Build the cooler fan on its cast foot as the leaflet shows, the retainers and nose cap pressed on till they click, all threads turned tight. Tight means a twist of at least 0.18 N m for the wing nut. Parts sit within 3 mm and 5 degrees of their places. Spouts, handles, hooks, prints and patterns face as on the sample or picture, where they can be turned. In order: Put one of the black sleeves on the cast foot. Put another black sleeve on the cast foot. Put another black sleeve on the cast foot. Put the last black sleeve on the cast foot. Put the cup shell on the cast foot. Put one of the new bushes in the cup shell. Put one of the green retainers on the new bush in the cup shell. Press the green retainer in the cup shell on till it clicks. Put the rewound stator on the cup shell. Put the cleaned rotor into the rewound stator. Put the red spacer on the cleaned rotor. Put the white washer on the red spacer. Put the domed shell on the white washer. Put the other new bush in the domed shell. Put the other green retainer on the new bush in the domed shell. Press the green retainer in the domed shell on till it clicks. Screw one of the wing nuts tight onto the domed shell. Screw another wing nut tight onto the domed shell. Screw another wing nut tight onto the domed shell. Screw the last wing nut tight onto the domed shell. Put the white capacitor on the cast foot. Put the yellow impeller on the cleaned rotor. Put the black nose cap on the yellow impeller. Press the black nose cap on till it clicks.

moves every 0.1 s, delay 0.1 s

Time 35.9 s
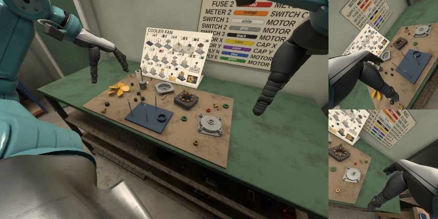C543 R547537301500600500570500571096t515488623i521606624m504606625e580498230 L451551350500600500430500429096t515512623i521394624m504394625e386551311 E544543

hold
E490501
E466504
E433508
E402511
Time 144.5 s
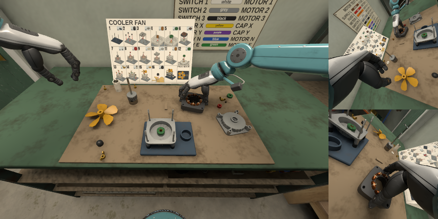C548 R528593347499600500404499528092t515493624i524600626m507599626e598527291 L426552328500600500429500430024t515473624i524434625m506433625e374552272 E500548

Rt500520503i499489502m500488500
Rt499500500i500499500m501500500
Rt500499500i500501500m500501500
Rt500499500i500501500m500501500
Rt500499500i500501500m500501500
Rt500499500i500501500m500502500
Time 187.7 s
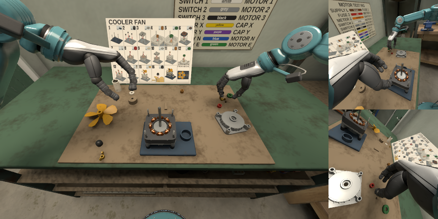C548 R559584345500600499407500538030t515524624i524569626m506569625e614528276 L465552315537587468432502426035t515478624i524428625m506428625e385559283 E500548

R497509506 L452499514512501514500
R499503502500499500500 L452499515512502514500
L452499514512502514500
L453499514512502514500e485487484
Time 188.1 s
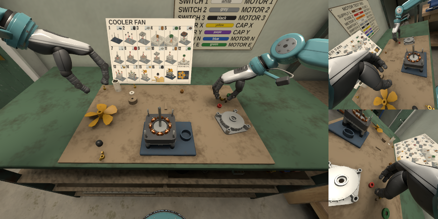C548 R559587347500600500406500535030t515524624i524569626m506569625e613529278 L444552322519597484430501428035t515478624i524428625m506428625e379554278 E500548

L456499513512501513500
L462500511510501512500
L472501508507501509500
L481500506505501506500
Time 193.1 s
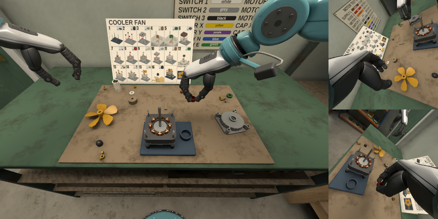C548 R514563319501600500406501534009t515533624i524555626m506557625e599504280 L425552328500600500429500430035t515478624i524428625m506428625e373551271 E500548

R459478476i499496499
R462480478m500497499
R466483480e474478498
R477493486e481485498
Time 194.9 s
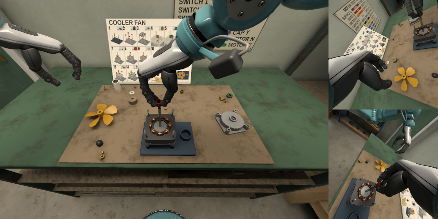C548 R493554307500600500406500534009t515533624i524556626m506557625e584493281 L425552328500600500429500430035t515478624i524428625m506428625e373551271 E500548

hold
R500502499
R500504499
R500506499
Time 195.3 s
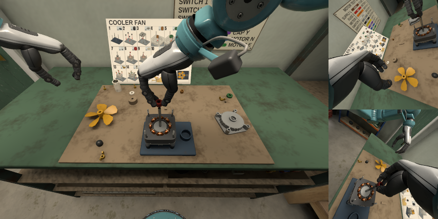C548 R493555307500600500406500534009t514532624i525555626m506557625e584493281 L425552328500600500429500430035t515478624i524428625m506428625e373551271 E500548

R500508500
R500511500
R501516500
R501523500t502508498i498495499m500495498
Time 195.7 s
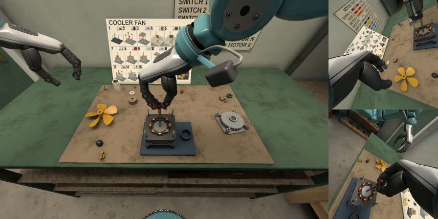C548 R493558306500600500406500534009t513533624i525555626m506558625e584494282 L425552328500600500429500430035t515478624i524428625m506428625e373551271 E500548

R500525500t502507498i498496499m500496498
R500527499e492500504
R500527500e490498503
R500523500m500497499e491500504
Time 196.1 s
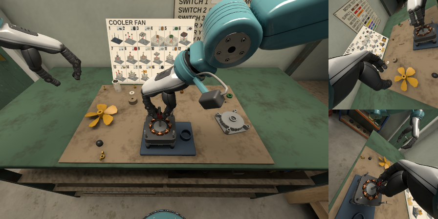C548 R493569306500600500406500534009t514532624i524555626m506557625e581495284 L425552328500600500429500430035t515478624i524428625m506428625e373551271 E500548

R500520500e492500504
R500515500e493500503
R500510500
R500505500
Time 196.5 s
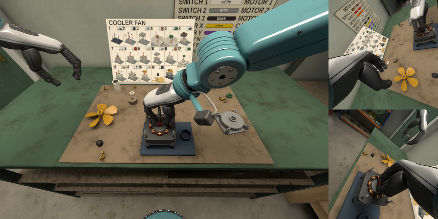C548 R493576306500600500406500534009t514532624i524555626m506557625e578495285 L425553328500600500429500430035t515478624i524428625m506428625e373551271 E500548

hold
hold
Rt500504499i500498499m500499499
Rt499500500i500499500m500499500
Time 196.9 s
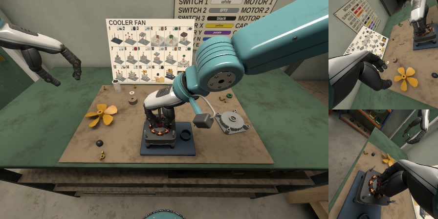C548 R493577306500600500406500534009t514532624i524555626m506557625e578495285 L425552328500600500429500430035t515478624i524428625m506428625e373551271 E500548

Rt500499500i500501500m500501500
Rt500498500i499502500m500502500
Rt500498500i499503500m500503500
Rt500497500i500503500m500504500
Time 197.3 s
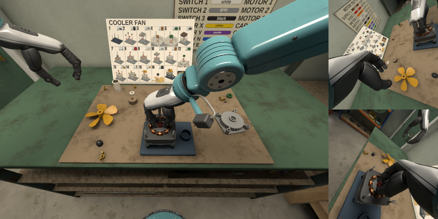C548 R493577306500600500406500534012t514530624i524557626m506557625e578495285 L425552328500600500429500430035t515478624i524428625m506428625e373551271 E500548

Rt500494500i500509499m500508501
Rt501493500i500510499m500510501
Rt501492501i500511499m501510502
Rt501491501m501510502
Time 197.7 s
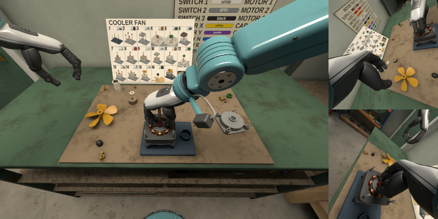C548 R493577306500600500406500534015t515531623i523561624m506560623e578495285 L425552328500600500429500430035t515478624i524428625m506428625e373551271 E500548

Rt500489502i501510501m501510503
Rt500497501i501508502m500505502
Rt501509499i501500501m500498500
Rt502521493i500494499m499491497
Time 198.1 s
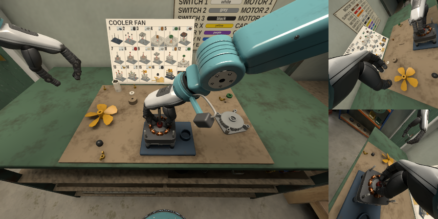C548 R493577307500600500406500535018t515530623i523564623m507563624e578495285 L425552328500600500429500430035t515478624i524428625m506428625e373551271 E500548

Rt503530487i499488497m499486494
Rt502520492i499493498m499492497
Rt501512496i499496499m500495498
R499499500t500504499i500499500m500498500 L500500501
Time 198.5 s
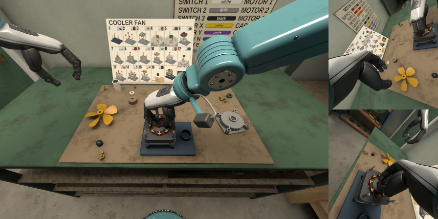C548 R493577306500600500406500534008t516537622i523561623m506560623e578495285 L425552328500600500429500430035t515478624i524428625m506428625e373551271 E500548

R499492500t500496501i500503501m500502501 L504500507500502500500
R499482500t500495501i501504501m500502501 L510500514500505500500
R499467500t500496501m500502501 L518500525500509500500
R501456501i500502501 L523500533500511501500
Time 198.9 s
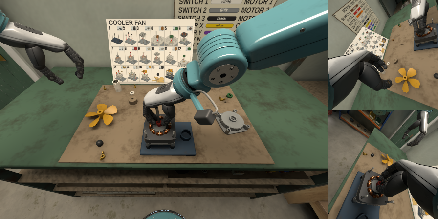C548 R493572306500600500406500534015t516533623i523564624m506561624e581495284 L428552332500600500425500433035t515478624i524428625m506428625e378551277 E500548

R508452503500501500500t499490503i500509503m501510503e517495487 L526500536500512501500
R518457505500503500500t499472503i500523503m501528503 L525500535501512500500
R533473509500506500500t500464500i500535499m500534501 L519500527501509500500
R547490513500508500500t500468498m500531498 L512500518501506500500
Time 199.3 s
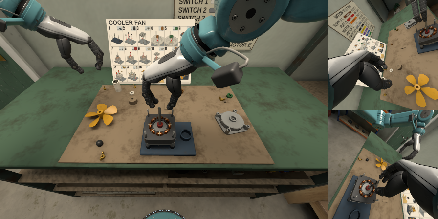C548 R498554308500600500407500537051t515515627i524581628m507580628e591494278 L438552347500600500415500447035t515478624i524428625m506428625e391549290 E500548

R555499516500509500500i500516497 L506500509
R556500516500509500500
R555500516500509499500 L499500500500500500500
R555501516500509499500
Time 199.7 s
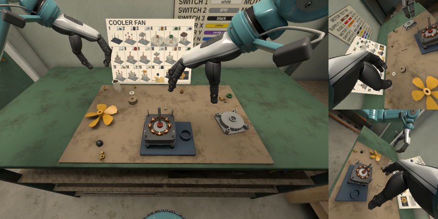C548 R520552314499600500413499549096t515490624i524604625m507604626e608503270 L440552350500600500413500450035t515478624i524428625m506428625e393548292 E500548

R555501516500510499500 L500500500
R555500516500510500500e527528481
R555499516500509500500
R555500516500509499500
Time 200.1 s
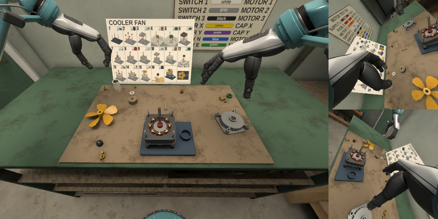C548 R543553321499600500420499560096t515490624i524604625m507604625e620515261 L440552350500600500413500450035t515478624i524428625m506428625e393548292 E500548

R552500515500509499500
R546500513500508499500
R535500510500506499500
R523500507500504499500
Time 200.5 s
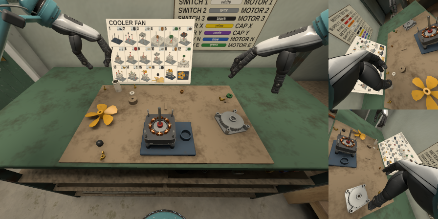C548 R564553327500600500428500569096t515490624i524604625m507604625e625521255 L440553350500600500413500450035t515478624i524428625m506428625e393548292 E500548

R511500504
hold
hold
hold
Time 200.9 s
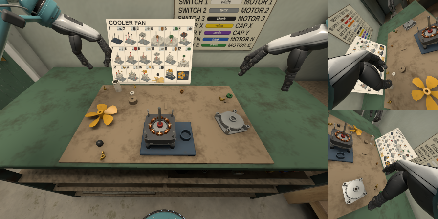C548 R568553328500600500430500571096t515490624i524604625m507604625e625522255 L440553350500600500413500450035t515478624i524428625m506428625e393548292 E500548

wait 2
Lt500504501i499495501m500504498
Lt500514502i497484502m499517487
Lt500525501i494475501m499524471
Lt500528499i493474498m500522457
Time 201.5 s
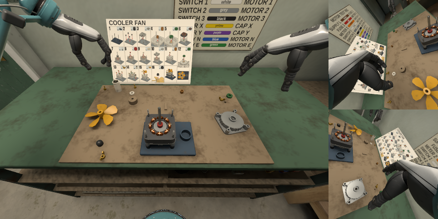C548 R568553328500600500430500571096t515490624i524604625m507604625e625522255 L440553350500600500413500450048t514491626i521412627m505445611e393548292 E500548

Lt501521497i494482496
hold
Lm501501494
Lm500500495
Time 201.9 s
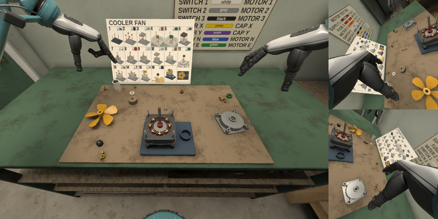C548 R568553328500600500430500571096t515490624i524604625m507604625e625522255 L440553350500600500413500450070t515512623i516397625m506457578e393548292 E500548

hold
hold
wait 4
L503506504500501500500t500491502i500505501
L506514509500503500500t500485502i500510501
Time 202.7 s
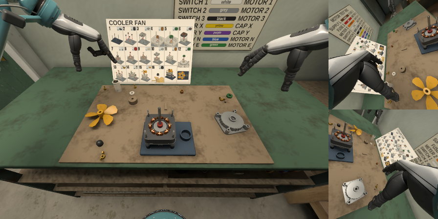C548 R568553328500600500430500571096t515490624i524604625m507604625e625522255 L440553350500600500413500450070t515512623i516397625m506457574e393548292 E500548

L511524516500506500500t500485499i500511500
L515531521500508500500t500488495
L518537525500509500500t500490489i500508491
L519541527501509500500t500489484i500511483
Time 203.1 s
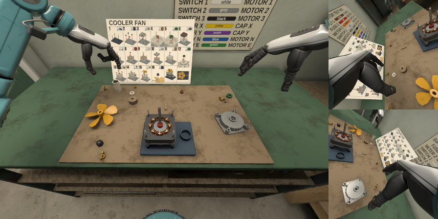C548 R568553328501600500430500571096t515490624i524604625m507604625e625522255 L445563357500600500409500458045t516494621i516410625m506457574e400552296 E500548

L519542528501509500500t500490487i500511484
L519541527501509500500t500492492i501509490
L515540522500508500500t500497497i500503497
L511538515500506500500t501496499i501503499
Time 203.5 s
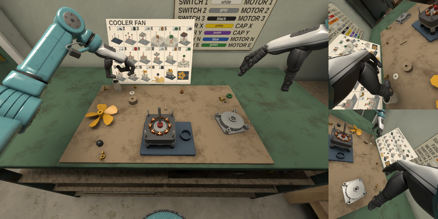C548 R568553328501600500430500571096t515490624i524604625m507604625e625522255 L453581368500600500404500471026t516482607i516425608m506457574e413555301 E500548

L505530509501503500500t500498499i500503499
L502521504t501491498i502510497m500500498
L500510501t500499500i500501500m501500500
L500503500t501493499i501507498m500500499
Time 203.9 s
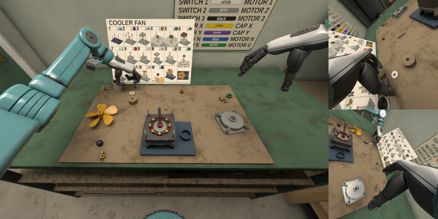C548 R568553328501600500430500571096t515490624i524604625m507604625e625522255 L455592372500600500403500475017t517476605i517431606m506457573e416557301 E500548

Lt500503501i499496502m500500501
Lm500500501
hold
hold
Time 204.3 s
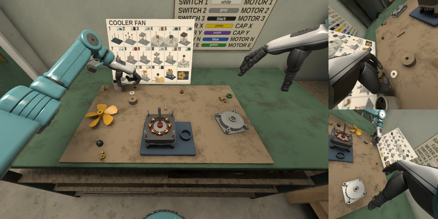C548 R568553328500600500430500571096t515490624i524604625m507604625e625522255 L455592372500600500403500475020t517477606i517429608m506457574e416557301 E500548

hold
L501505497
L502510494
L503514492
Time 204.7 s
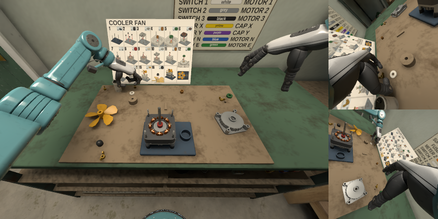C548 R568553328500600500430500571096t515490624i524604625m507604625e625522255 L456594371500600500403500475021t517478606i517428608m506457574e415560300 E500548

L503514493
L502513496
L501512499
L500511500
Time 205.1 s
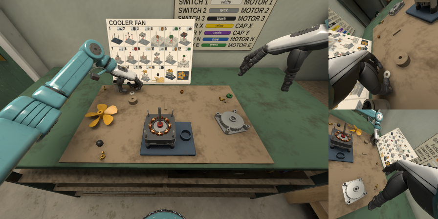C548 R568553328500600500430500571096t515490624i524604625m507604625e625522255 L457599369500600500403500475021t517478606i517428608m506457574e414564299 E500548

L500510500
L500506500
hold
hold
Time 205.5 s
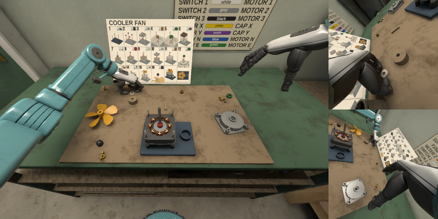C548 R568553328500600500430500571096t515490624i524604625m507604625e625522255 L457602369500600500403500475021t517478606i517428607m506457574e414565299 E500548

R500500500 Lt500497500i500503500
Lt501495500i501505500
hold
Li500505500
Lt500498500i500504500
Li500504500
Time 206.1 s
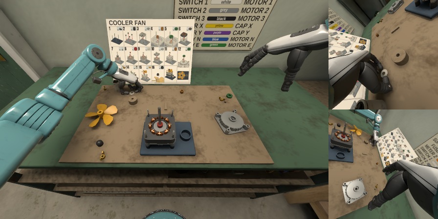C548 R568553328500600500430500571096t515490624i524604625m507604625e625522255 L457602369500600500403500475014t517474606i517434607m506457574e414565299 E500548

Lt500498500i500504501
Lt500497500i500504501
Lt500496500i500504500
Lt500500499i500501499
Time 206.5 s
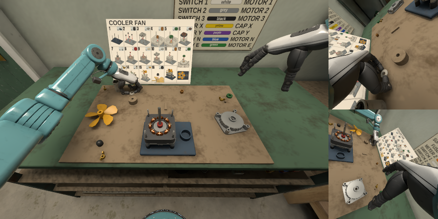C548 R568553328500600500430500571096t515490624i524604625m507604625e625522255 L457602369500600500403500475010t517472607i518437608m506457574e414565299 E500548

Lt500498498i500503498m500500497
hold
Lt500497499m500500497
Li501504499m500500497
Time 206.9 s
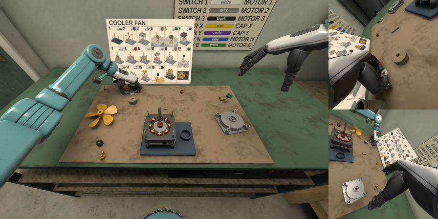C548 R568553328500600500430500571096t515490624i524604625m507604625e625522255 L457602369500600500403500475010t518471606i518437607m506457572e414565299 E500548

Lm500500497
Lm500500497
hold
Lm500500497
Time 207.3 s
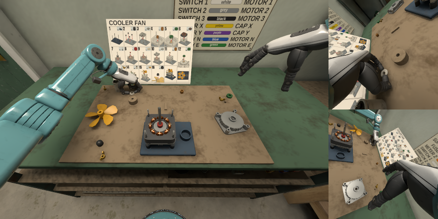C548 R568553328500600500430500571096t515490624i524604625m507604625e625522255 L456602369500600500403500475009t518471606i518437608m506457568e414565299 E500548

L500499500
L500496500
L500492500m500499498
L500490500
L500489500
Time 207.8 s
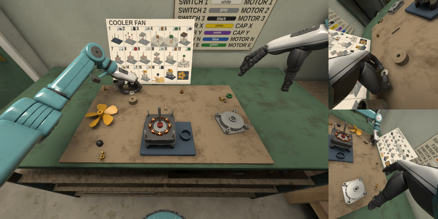C548 R568553328500600500430500571096t515490624i524604625m507604625e625522255 L456600369500600500403500475009t518470606i518437608m506456565e414564299 E500548

L500489500
L501483499
L503474497499500500500e496487503
Re500497499 L508468487e490489500
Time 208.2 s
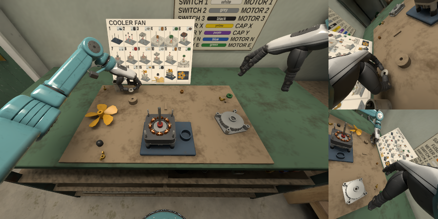C548 R568553328501600500430500571096t515490624i524604625m507604625e625522255 L457594368500600500403500475010t518470606i518437608m506455564e413560300 E500548

L516468474498500500500
L522470463497500499500
L525473459496500499500
L525475458496500499500
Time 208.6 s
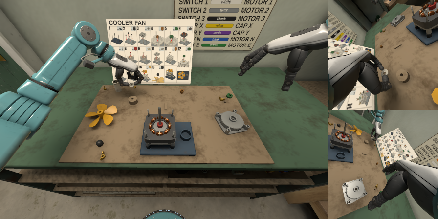C548 R568553328500600500429500571096t515490624i524604625m507604625e625521255 L464581357500600498403500474010t518470606i518437608m506455564e408560298 E500548

L525475457496500499500
L526475457497500498500
L526475457497500499500
L526475458496501499500
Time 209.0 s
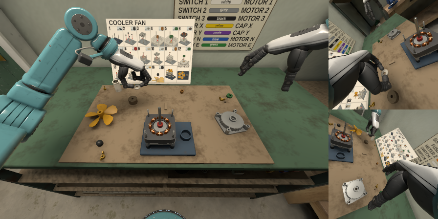C548 R568553328500600500430500571096t515490624i524604625m507604625e625521255 L474570339502600494403500474010t518470606i518437608m506455564e407560297 E500548

L526475458496501499500
L526475458496500499500
L526475457496500499500
L524479459496500499500
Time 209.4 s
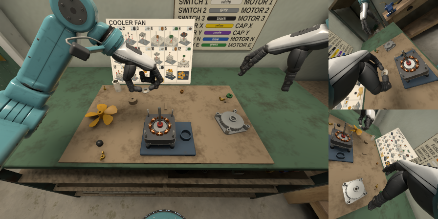C548 R568553328501600500430500571096t515490624i524604625m507604625e625521255 L485560321502599489403500475009t518470606i518437608m506455564e411557300 E500548

L523488463497500499500
L517499473498500499500
L509510486
L502512495
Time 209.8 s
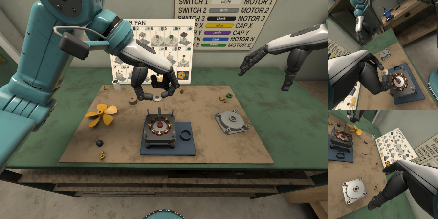C548 R568553328500600500430500571096t515490624i524604625m507604625e625521255 L493556307503599486403500475009t518470606i518437608m506455564e415557301 E500548

L500507499499500499500
L500502500
hold
hold
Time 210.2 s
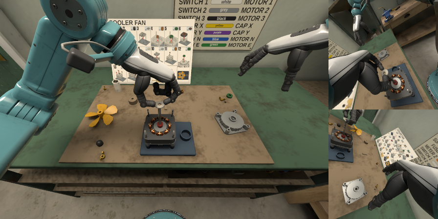C548 R568553328500600500430500571096t515490624i524604625m507604625e625521255 L493559307504599485403500475009t518470606i518437608m506455564e414558301 E500548

hold
L500503501
L499505501
L499507501
L500507500
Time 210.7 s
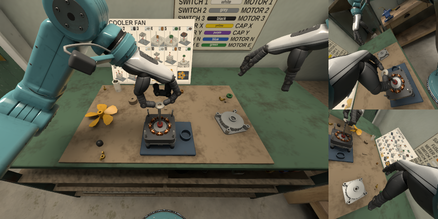C548 R568553328500600500430500571096t515490624i524604625m507604625e625521255 L493560307504599485403500475009t518470606i518437608m506455564e414559300 E500548

L500509500
L500511500
L500516500
L500521500t500499499i501505497
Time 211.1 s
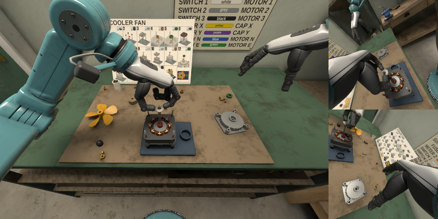C548 R568553328500600500430500571096t515490624i524604625m507604625e625521255 L493564307505599485403501475009t518470606i518437608m506455564e413563299 E500548

L500524500
L500524500
L500521500
L500517500
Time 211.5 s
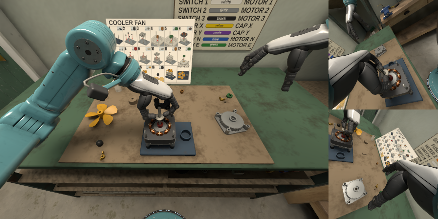C548 R568553328500600500430500571096t515490624i524604625m507604625e625521255 L493574307504599485403500475010t518471607i518437607m506455564e411569296 E500548

L500512500
L500509500
hold
hold
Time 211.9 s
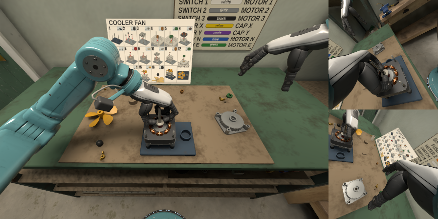C548 R568553328500600500430500571096t515490624i524604625m507604625e625521255 L493579307504599485403500475010t518471607i518437607m506455564e410571295 E500548

hold
L500500500i500503499
Lt500499500i500501500
Lt500501500i500499500
Lt500502500
